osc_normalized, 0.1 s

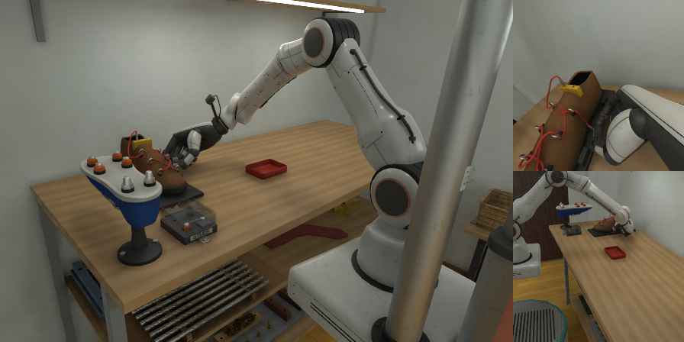R 717 215 32, -29 66 -69, 95 28 -13, 0, tips 25 59 154, 27 76 156, 9 63 93, -14 60 83, -31 58 75. Base. Camera -253 597 445, 75 -55 -37, -58 -82 4

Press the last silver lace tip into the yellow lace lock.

[0.010, -0.006, 0.003, 0.012, -0.058, 0.045, 1.00, 0.000, 0.007, -0.003, 0.004, -0.010, -0.007, 0.000, 0.000, 0.000, -0.003, 0.002, -0.007, 0.000, 0.000, 0.000, 0.000, 0.000, 0.000]
